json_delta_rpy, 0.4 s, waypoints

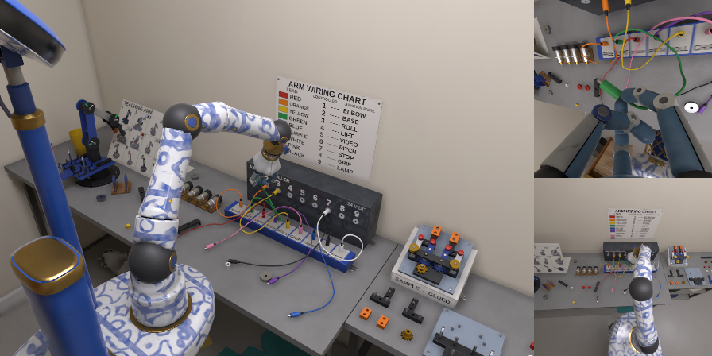R 579 93 1060, 11 40 -91, -53 -75 -39, 14, tips 0 29 101, 9 1 143, -8 1 143. Base. Camera -372 -681 1841, 67 52 -53, 62 -79 1

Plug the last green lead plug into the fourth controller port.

{"arm": {"position": {"x": 61.1, "y": -3.6, "z": -51.2}, "rotation": {"roll": -4.8, "pitch": -0.8, "yaw": -32.2}, "grip": 0.00, "thumb": {"thumb_x": 0.0, "thumb_y": -0.2, "thumb_z": 0.5}, "index": {"index_x": -13.2, "index_y": -0.6, "index_z": -6.7}, "middle": {"middle_x": 12.9, "middle_y": -0.6, "middle_z": -6.6}}, "base": {"forward": 0.0, "left": 0.1, "turn_left": 0.0}}
